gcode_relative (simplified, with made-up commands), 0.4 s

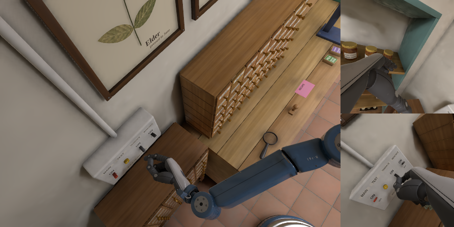R 968 277 425, 69 66 -31, 62 -75 -22, 0, tips 47 111 134, 21 139 177, 8 57 91, -14 53 83, -32 53 77. L 592 448 739, 79 9 -60, 12 -99 0, 136, tips 21 15 175, 30 -148 177, 6 -149 178, -18 -150 173, -40 -147 146. Camera 711 251 1255, 39 -26 -89, -73 -67 -13

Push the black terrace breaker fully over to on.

T1 G91 G1 X-0.4 Y-1.0 Z-23.0 A4.5 B-4.3 C-0.6 S0.0
T1 M100 (index) 17.3 14.9 -3.4
T2 G91 G1 X-0.4 Y-1.5 Z0.7 A0.0 B0.0 C-0.1 S136.3
